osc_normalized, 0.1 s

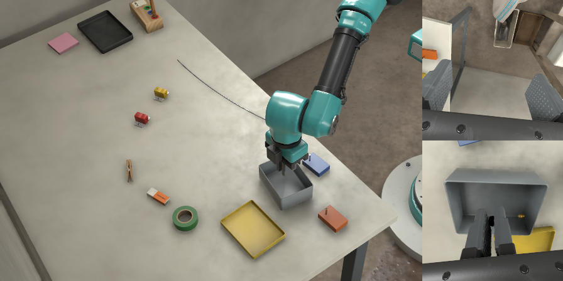R 797 -68 879, 0 1 -100, 0 100 1, 9. L 604 317 1119, 0 0 -100, 0 100 0, 94. Camera 1404 612 2021, -34 -57 -75, -80 60 -9

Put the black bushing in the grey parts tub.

[0.000, -0.001, -0.083, 0.000, 0.000, 0.000, 1.00, 0.000, 0.000, 0.000, 0.000, 0.000, 0.000, -1.00]
